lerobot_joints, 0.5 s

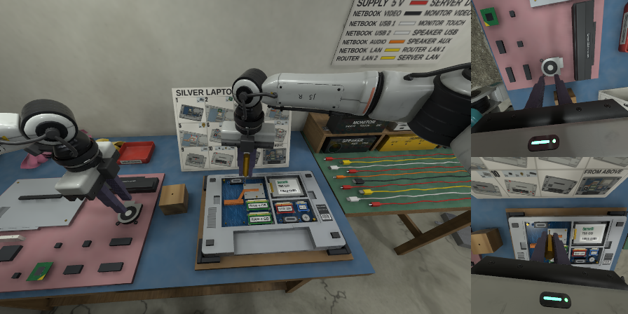R joints 97 14 -100 81 -82 83 -108, 494 -32 928, 0 -1 -100, -10 -99 0, 17. L joints 100 68 -105 118 -89 84 -37, 394 306 913, 0 0 -100, 100 5 0, 26. Torso joints 360. Base. Head 0 45. Camera 150 0 1332, 71 0 -71, 0 -100 0
{"right_j1.pos": 97.5, "right_j2.pos": 13.6, "right_j3.pos": -100.4, "right_j4.pos": 80.8, "right_j5.pos": -81.7, "right_j6.pos": 82.9, "right_j7.pos": -108.3, "right_grip.pos": 13, "left_j1.pos": 100.2, "left_j2.pos": 67.5, "left_j3.pos": -104.6, "left_j4.pos": 117.7, "left_j5.pos": -89.1, "left_j6.pos": 83.6, "left_j7.pos": -37.3, "left_grip.pos": 20, "t1.pos": 360.5, "forward.pos": 0.0, "left.pos": 0.0, "turn_left.pos": 0.0, "pan.pos": -0.1, "tilt.pos": 45.0}

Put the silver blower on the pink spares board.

{"right_j1.pos": 95.9, "right_j2.pos": 13.3, "right_j3.pos": -99.1, "right_j4.pos": 80.0, "right_j5.pos": -82.9, "right_j6.pos": 83.8, "right_j7.pos": -164.2, "right_grip.pos": 0, "left_j1.pos": 100.2, "left_j2.pos": 67.4, "left_j3.pos": -104.6, "left_j4.pos": 117.5, "left_j5.pos": -89.0, "left_j6.pos": 83.6, "left_j7.pos": -37.4, "left_grip.pos": 20, "t1.pos": 360.1, "forward.pos": 0.0, "left.pos": -0.1, "turn_left.pos": 0.0, "pan.pos": -0.1, "tilt.pos": 45.0}
